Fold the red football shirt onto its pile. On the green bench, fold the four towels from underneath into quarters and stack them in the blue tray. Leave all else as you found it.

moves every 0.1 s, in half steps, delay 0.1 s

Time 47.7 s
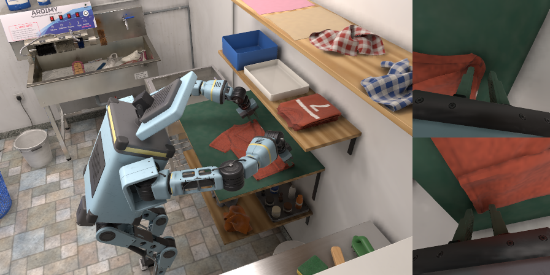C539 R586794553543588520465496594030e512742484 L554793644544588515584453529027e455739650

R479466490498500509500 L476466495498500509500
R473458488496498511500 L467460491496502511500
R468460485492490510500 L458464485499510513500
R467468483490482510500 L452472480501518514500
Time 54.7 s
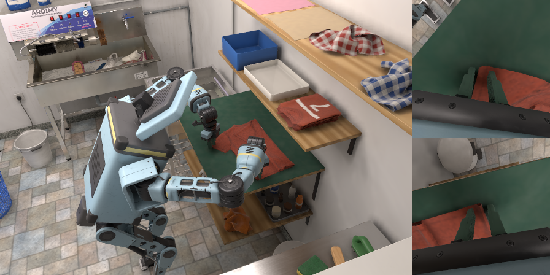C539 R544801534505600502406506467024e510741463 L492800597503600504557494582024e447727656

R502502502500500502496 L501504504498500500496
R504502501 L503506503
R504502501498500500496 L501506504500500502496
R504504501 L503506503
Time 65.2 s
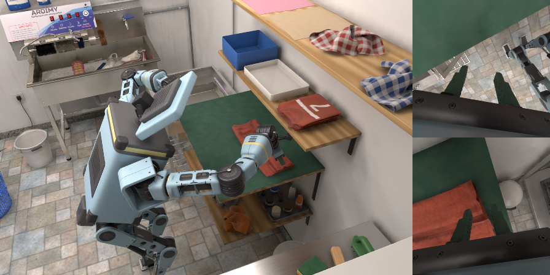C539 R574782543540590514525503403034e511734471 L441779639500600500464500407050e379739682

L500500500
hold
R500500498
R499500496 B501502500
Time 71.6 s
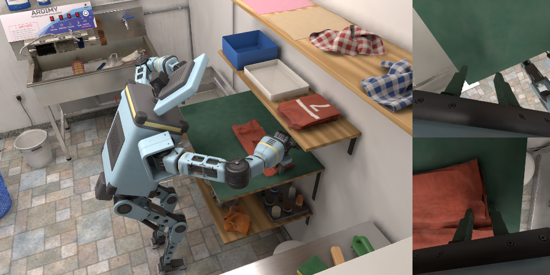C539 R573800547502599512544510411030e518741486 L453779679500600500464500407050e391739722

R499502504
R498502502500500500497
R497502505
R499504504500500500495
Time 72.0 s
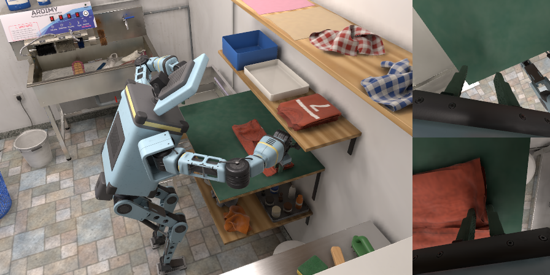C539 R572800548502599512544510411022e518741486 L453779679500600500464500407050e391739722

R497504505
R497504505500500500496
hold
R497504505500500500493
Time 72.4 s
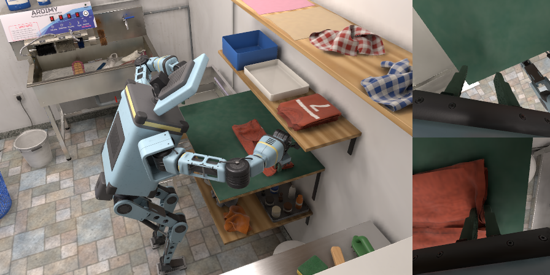C539 R572800548503599512544510411014e518741486 L453779679500600500464500407050e392739722

R495506507500500500493
R497506507
R497506507
hold
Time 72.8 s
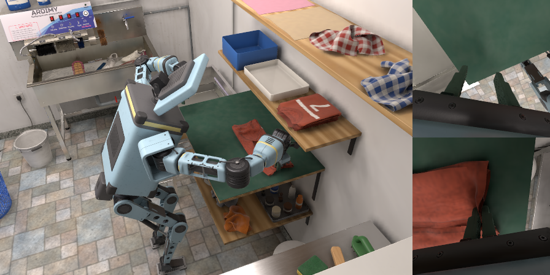C539 R572800549503599512544509411005e518741487 L453779679500600500464500407050e392739722

hold
R498506502500500502500
hold
hold
R499496504500500500500e500506498 Le500512502
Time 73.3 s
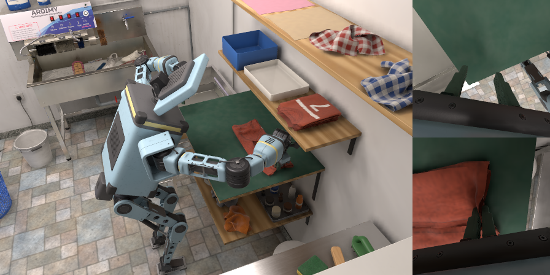C539 R572800549502599512544510411005e518741487 L453779679500600500464500407050e391739722

R497486505500500498500
R497480505501502496500
R501474504502502491500
R498480502502502489500
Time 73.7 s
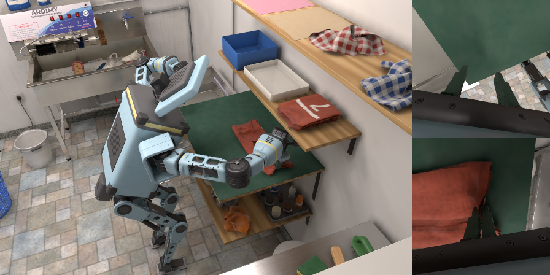C539 R571798550504599512544509410005e518741486 L454779679500600500464500407050e392740723

R497478507503502485500
R498476509504502483500
R496476509504502483500
R495476513506502482500
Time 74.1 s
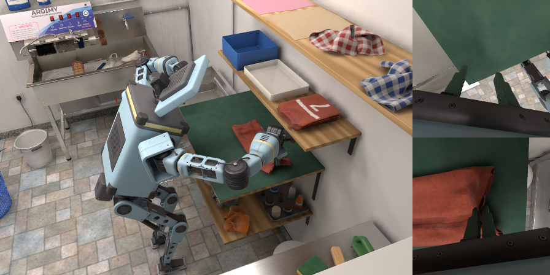C539 R571793551514598514543506410005e516739483 L453779679500600500464500407050e392740723

R493474516506502482500
R494474520506502482500
R493474522504502481500
R491474525504502481500
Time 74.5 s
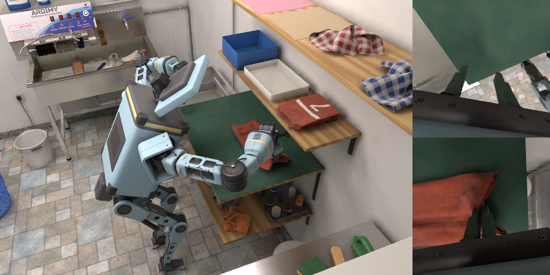C539 R569787555528595517542504409005e514738480 L453779679500600500464500407050e392740723

R490474529506504482500
R489474531506504482500e498484502
R488476536504502483500
R486478538504504483500
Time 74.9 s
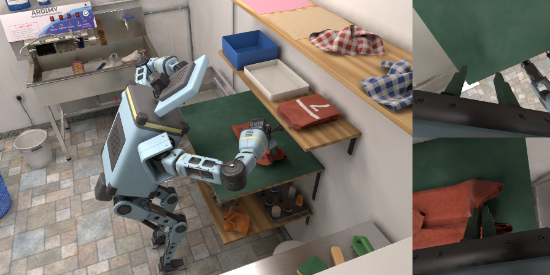C539 R567782561541589520541502409005e514735480 L453779679500600500464500407050e392741723

R485478542505504485500
R485480544505504485500
R484482547503504487500
R483484551504504489500
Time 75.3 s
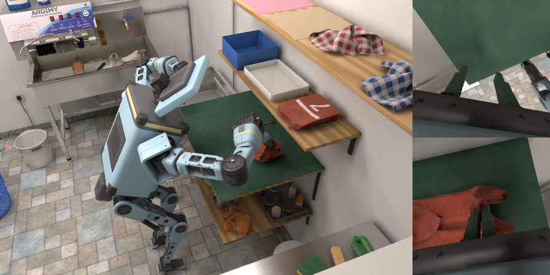C539 R564777570552583522538500408005e515733484 L454779679500600500464500407050e392741723

R481484553504502489500
R481488553502502491500
R480490556503504493500
R480492558501504494500e514480560
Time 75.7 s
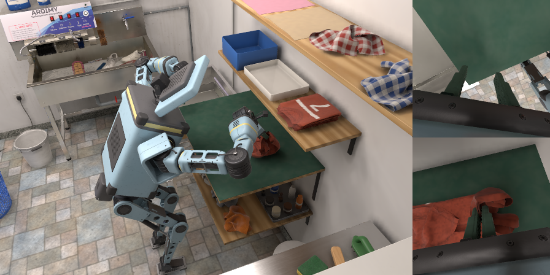C539 R560774581559578522536499407005e519731493 L453779679500600500464500407050e392741723

R480496558499504496500
R480498558500504498500
R480502556500504500500
R480502556500504502500
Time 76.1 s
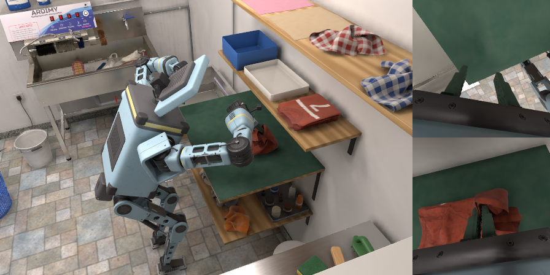C539 R556773594562576520533499406005e522728506 L453779679500600500464500407050e392740723

R478506556499504504500
R480510556497504507500
R481512553497502507500
R482514549496502509500
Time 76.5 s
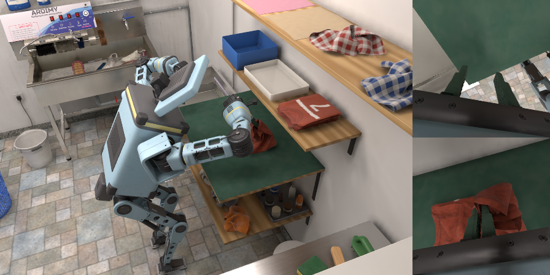C539 R552774606560578518530499405005e523728519 L453779679500600500464500407050e392740723

R482514547496504509500
R484516547496504511500
R483518545495504513500e491500553
R486520538495502513500
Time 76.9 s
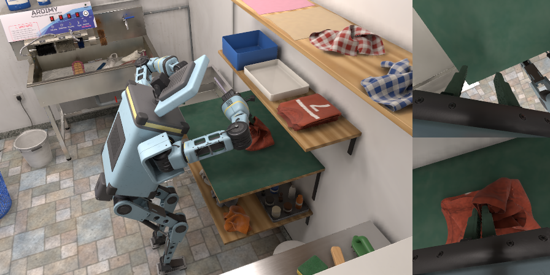C539 R548777616554583514528498404005e523729532 L453779679500600500464500407050e392740723

R486522536495502513500
R487524532493504516500
R489522531493504516500
R492522526493502516500
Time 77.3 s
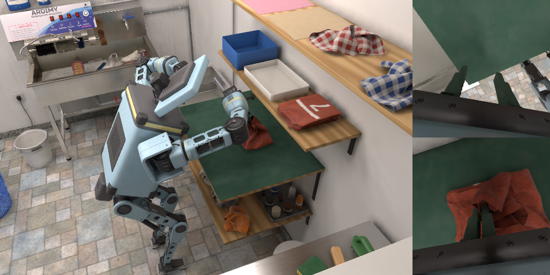C539 R545782624545589509526496403005e521731543 L453779679500600500464500407050e392740723

R491524523494502518500
R492524520494502518500
R494524518493502516500
R495524513493504514500
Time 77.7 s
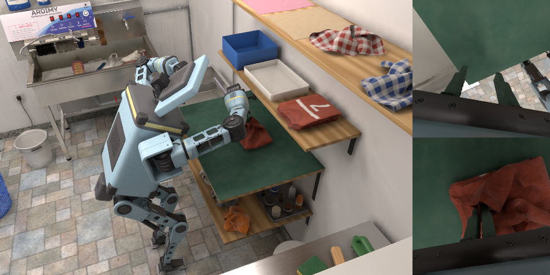C539 R543787630533594503525495403005e518735551 L453779679500600500464500407050e392740723

R494522512493504514500
R496522509493502516500
R498520509495502515500
R499520506495502513500
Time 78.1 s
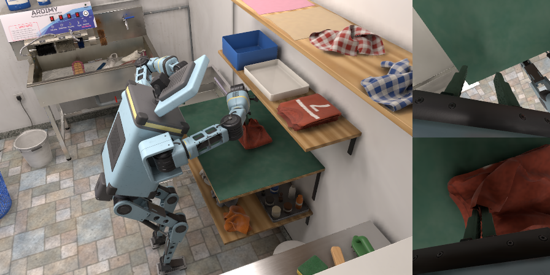C539 R542792632522598498523492403005e516739558 L453779679500600500464500407050e392740723

R497520503494502512500
R498518502494502512500
R498514500496500509500
R500508500497500505500
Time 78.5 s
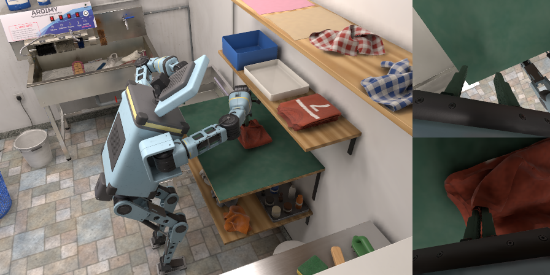C539 R542796633512599494523491403005e514742563 L453779679500600500464500407050e392740723

hold
hold
hold
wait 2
R502500500
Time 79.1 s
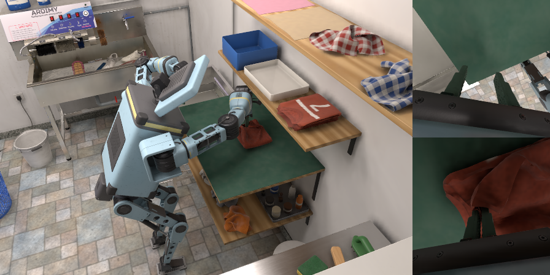C539 R542797633510599492523490403005e513743564 L453779679500600500464500407050e392740723

hold
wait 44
R499500504504500501509
R498500509508500500521
R496498511510500500500
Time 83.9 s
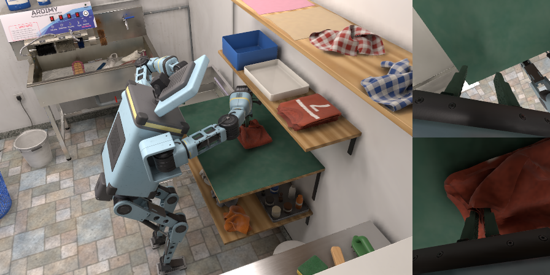C539 R542797634510599494523492403019e513743564 L453779679500600500464500407050e392740723

R495498513511498502508
R495498515509498504500
R495498515507500505500
R494498518509500502500
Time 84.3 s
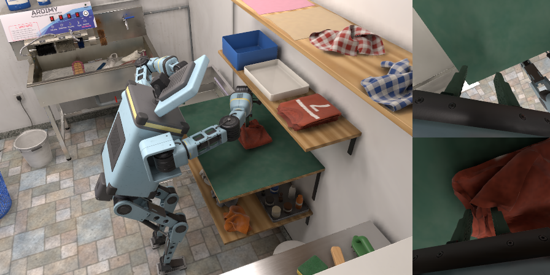C539 R541796637509600501524499403034e514743562 L453779679500600500464500407050e392740723

R492500520509498502500
R492500520511498502500
R492498520510500500503e502496498
R494496520512500497500
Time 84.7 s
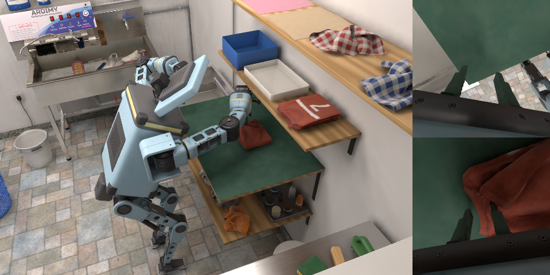C539 R539796641507599509524507403034e514744563 L453779679500600500464500407050e392740723

R494492518511498493505
R496484511511498487500
R499474504512500481506
R503466497513500477500
